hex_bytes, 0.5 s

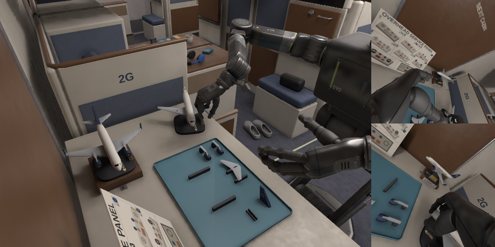R 61 560 792, -15 99 3, -93 -13 -34, 5, tips 22 30 125, 21 62 125, 6 38 65, -11 48 116, -20 38 54. L 194 328 386, -47 16 86, 80 -34 50, 96, tips 15 12 123, 21 -106 124, 4 -106 125, -13 -107 122, -28 -104 102. Base. Camera 694, -2 60 80, 100 3 0

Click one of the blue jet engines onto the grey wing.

B596D1A149085B765CF168008008008008008008008008008008008008008008007FC7FA7F3800800800000800800800800800800800800800800800800800800800800800800
